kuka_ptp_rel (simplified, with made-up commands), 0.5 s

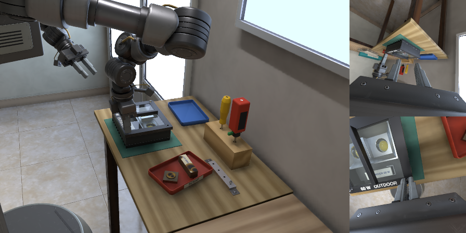R joints 79 48 -121 136 -64 -39 13, 320 -299 80, 11 1 -99, -35 -93 -5, 8. L joints 53 42 -92 126 -19 -25 60, 381 27 149, 21 -80 -57, 97 26 0, 36. Torso joints 813. Base. Camera -219 -1026 658, 63 59 -50, 71 -70 6

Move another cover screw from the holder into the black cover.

R: PTP_REL {A1 -0.23, A2 0.04, A3 0.00, A4 -0.07, A5 0.13, A6 -0.17, A7 -0.16}
R: GRIP(19.8)
L: PTP_REL {A1 -0.01, A2 0.00, A3 0.00, A4 0.09, A5 0.01, A6 -0.10, A7 -0.01}
